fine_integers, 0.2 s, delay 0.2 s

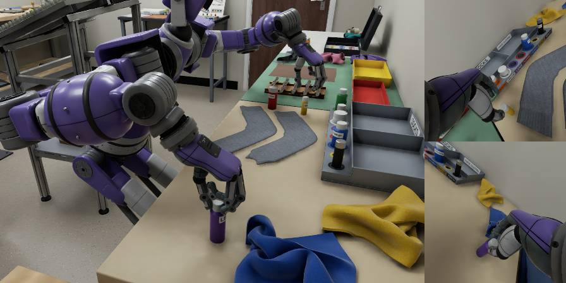R 355 -482 83, 0 0 -100, 100 5 0, 14, tips 15 31 124, 24 60 126, 6 59 125, -10 40 65. L 491 201 106, 0 0 -100, -91 41 0, 40, tips 15 -19 124, 24 -75 125, 7 -74 125, -10 -40 66. Base. Camera 473 -967 455, -23 86 -45, 97 26 0
35496,-48168,8259,21592,22802,59,1352,1490,3076,12446,2388,5996,12550,649,5862,12515,-984,4032,6509,49108,20147,10587,-17096,26340,-19,4030,1532,-1921,12442,2381,-7468,12532,675,-7434,12531,-994,-3982,6629,0,0,0

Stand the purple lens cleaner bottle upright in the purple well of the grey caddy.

35496,-48174,8936,21593,22803,56,0,1589,4175,12142,2273,5534,12380,635,5379,12344,-983,4033,6006,49111,20145,10534,-17095,26340,-18,4042,1524,-1945,12441,2378,-7477,12531,679,-7448,12533,-996,-3981,6619,-10,-24,0
